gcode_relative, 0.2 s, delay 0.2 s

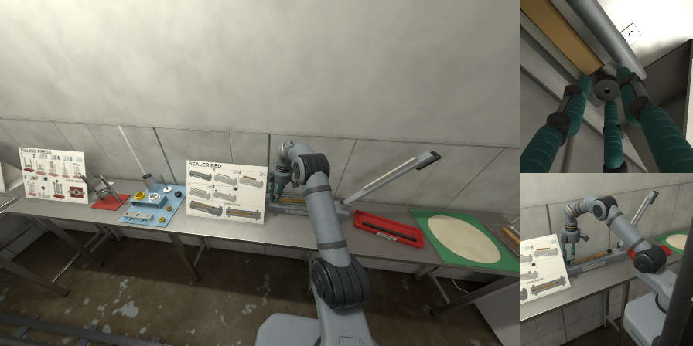R 678 179 92, 4 11 -99, -100 -8 -5, 34. Camera 25 180 775, 77 10 -63, 13 -99 0

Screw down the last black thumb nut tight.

G91 G1 X0.0 Y0.1 Z-0.5 A-2.1 B0.5 C18.5 S34.4
